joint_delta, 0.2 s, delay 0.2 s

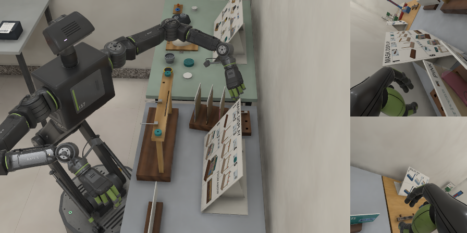R joints 110 70 -100 117 54 -58 58, 540 -299 313, 34 0 -94, 94 0 34, 40, tips 15 19 124, 23 75 125, 6 74 125, -10 40 66, -22 40 59. L joints 79 83 -82 79 121 -49 -80, 515 511 195, 39 17 -90, -56 83 -8, 28, tips 15 -25 125, 24 -68 125, 6 -68 125, -10 -40 66, -21 -39 60. Torso joints 395. Base. Camera 1250 -750 1508, -47 53 -71, 77 64 -4

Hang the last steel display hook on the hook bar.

R502500501500504498498500t500500500i500501500m500501500r500500500l501500499 L450389470233609437330501t500501500i500500500m500500500r500500499l500500500 T497 B500500500
